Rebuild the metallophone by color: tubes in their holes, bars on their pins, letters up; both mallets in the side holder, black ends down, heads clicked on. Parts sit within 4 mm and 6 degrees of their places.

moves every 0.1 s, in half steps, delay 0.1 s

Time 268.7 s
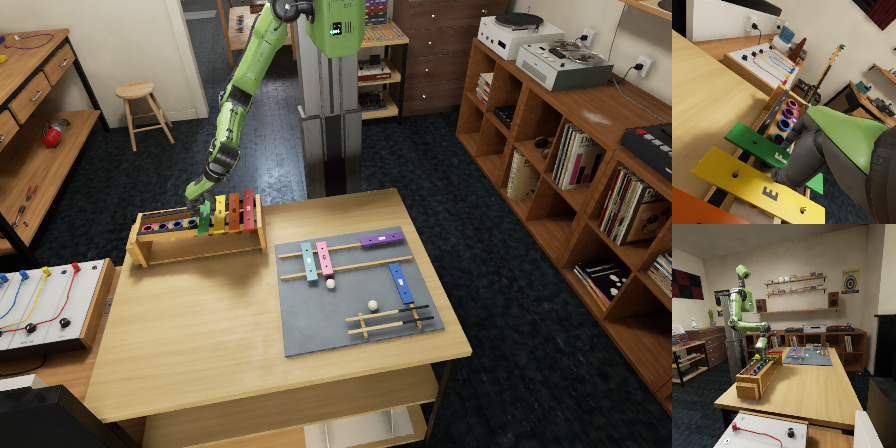C543 R385712496499600501401499485019t515524624i516572626m506545563r490543556e408655574

R502498500i500499500
R502486500500500502500
R502472500500500504500t500495500
R502458500502502504500m500500501r500500501
R502452500502504504500t499500500i500501500m500499505r500499505
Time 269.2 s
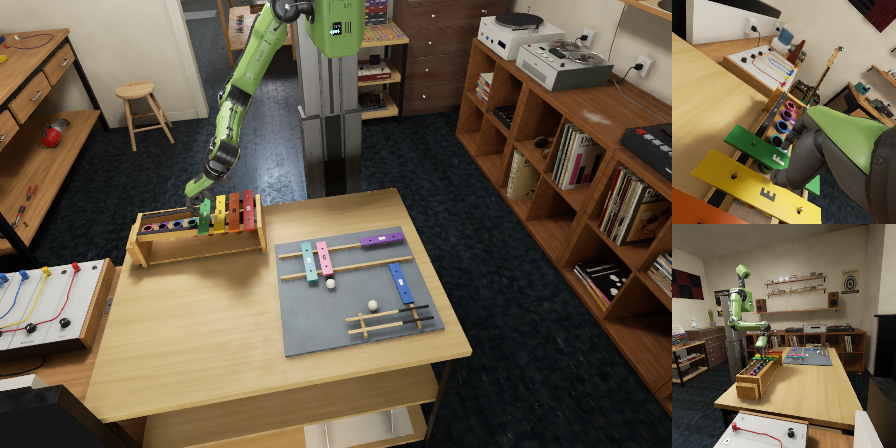C543 R385710496498600501401498485022t515521624i516571626m506545563r490543556e407655574

R500468500t500502500m500499506r500497506
Ri499501500m500500506r500497507
R500500500500500500500m500500506r500499505
Rm500500505r500500504
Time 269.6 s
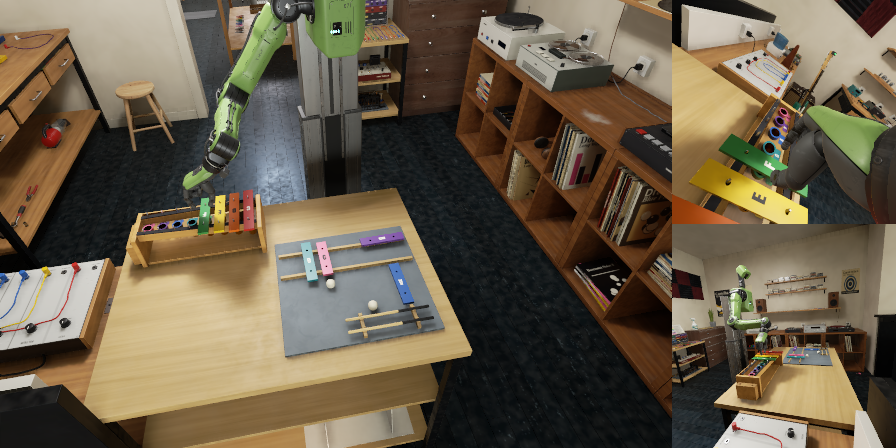C543 R386703496495600501401496486021t515521624i516572626m506544568r490540562e406654574

Rm500499504
Rm500500502
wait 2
Rm500500501
hold
R500500500
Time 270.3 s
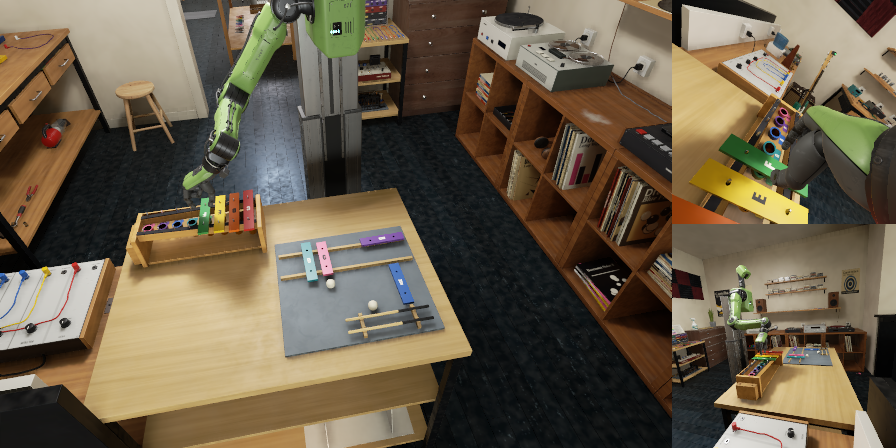C543 R386703496495600501401496486021t515522624i515572626m506543574r490540566e406654574

hold
Rt500499501i500501500
Rt500492502i500509501
Rt500480502i500522501
Rt500472499i500526499
Rt500474497i500524497
hold
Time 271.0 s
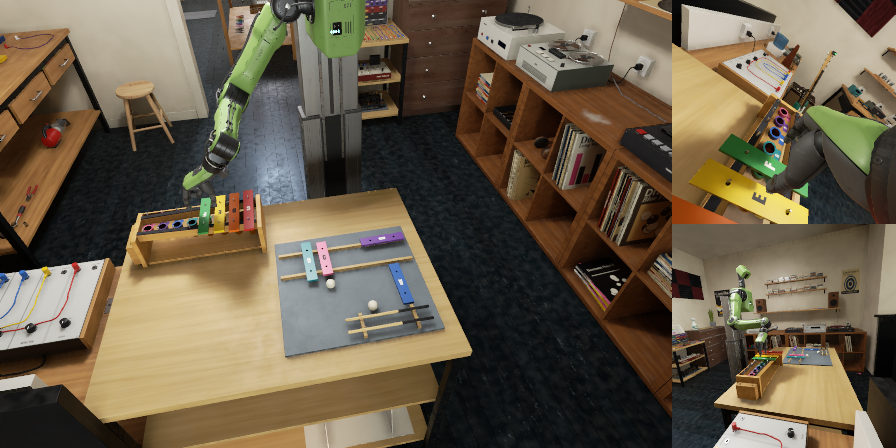C543 R386703496495600501401496486049t515504626i515592627m506543574r490540566e406654573

hold
hold
hold
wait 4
R488490499500510500500t500505502i500489502
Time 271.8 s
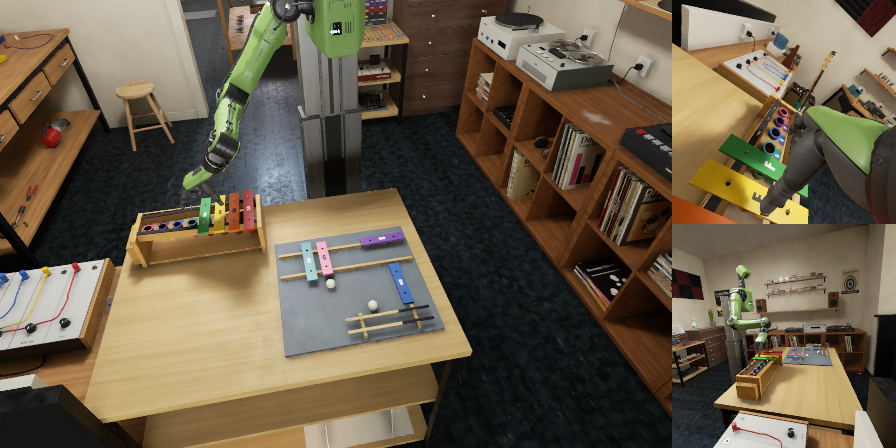C543 R385703496495600501401496486071t515488623i515605624m506543574r490540566e406654573

R474478498500520502500t500511501i500482498
R462468495502528502500t500511501i500484497
R454464496502534502500t500512500i500487488
R452460498500536502500i501488484
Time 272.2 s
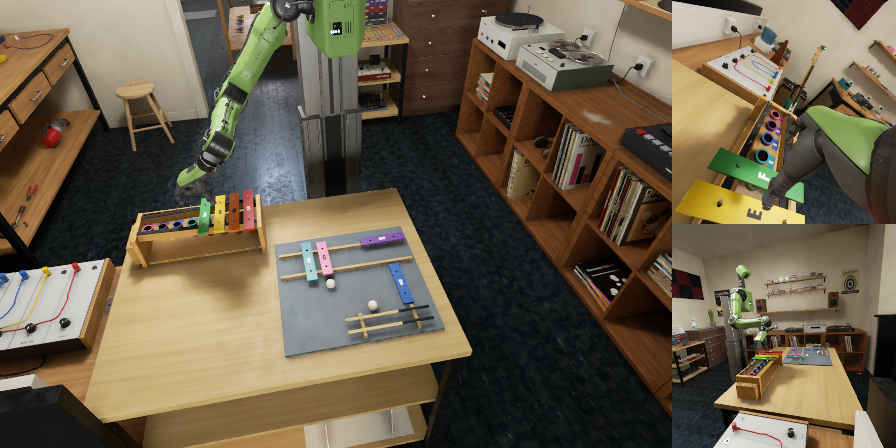C543 R381699495495600502400495499055t515495624i515588623m506543574r490540566e406651569

R454458500500536502500t500504499i501489487
R453456504500536502500t500501497i501497493
R455456506500536502500t500505494i500498499
R455454508500536500500t501511485
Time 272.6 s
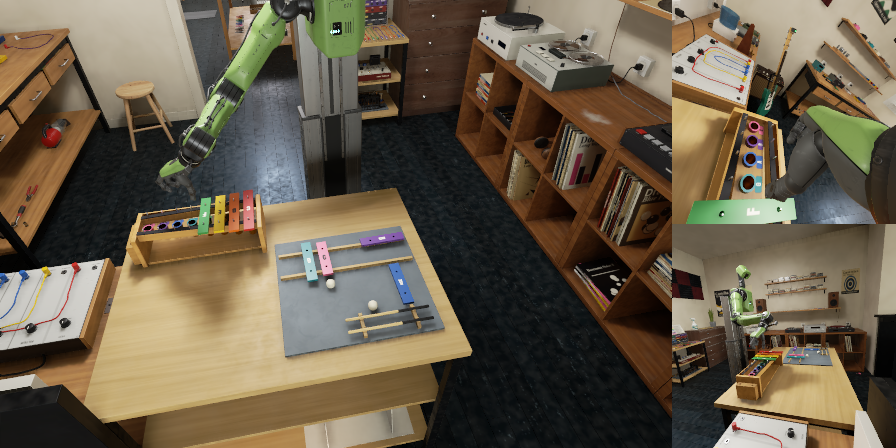C543 R370691495494600504404493526040t515504624i516576607m506543574r490540566e405645561

R455454510500536500500t501511483
R455454512498536500500t501509488
R457454514496534500500t499503503i501494498m500500499r500500499
R462458517498532500500t499498503i500500499m500501500r500500501
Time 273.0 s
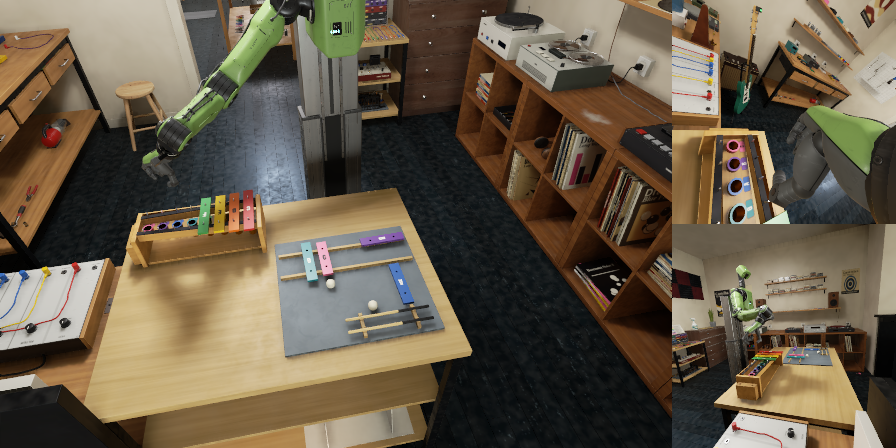C543 R361681497496600505414494551027t516517608i516575608m506543574r490540566e403636554

R470466515498526500500t500501498i500501500
R485480509498516500500r500500501
R496492504
Rm500499500
